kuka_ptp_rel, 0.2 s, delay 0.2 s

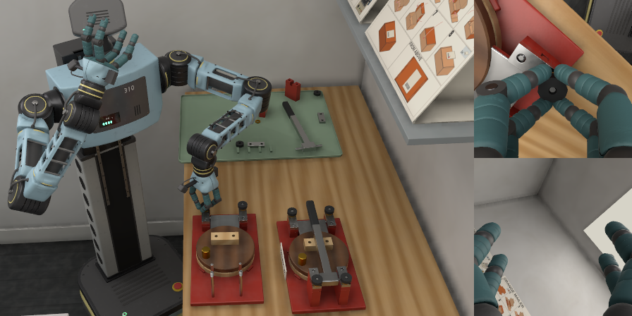R joints 65 28 -26 111 -1 29 120, 351 -68 679, -25 60 75, 29 -70 66, 99, tips 19 -58 131, 19 58 131, -19 58 131, -19 -58 131. L joints 80 39 -87 110 82 -89 78, 429 110 81, 0 0 -100, -99 -12 0, 1, tips 19 9 130, 19 -9 130, -19 -8 130, -19 8 130. Torso joints 729. Base. Camera 1540 -517 1282, -65 43 -63, 56 83 0

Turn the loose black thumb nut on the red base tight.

R: PTP_REL {A1 0.20, A2 -0.01, A3 -0.03, A4 -0.13, A5 0.02, A6 -0.04, A7 0.08}
L: PTP_REL {A1 1.47, A2 -0.01, A3 -1.46, A4 0.08, A5 0.77, A6 0.87, A7 -24.82}
L: GRIP(1.6)
L: SET_middle({middle_x 0.0, middle_y 1.1, middle_z 0.2})
L: SET_ring({ring_x 0.0, ring_y -1.8, ring_z 0.0})
SET_torso({t1 -1.0})
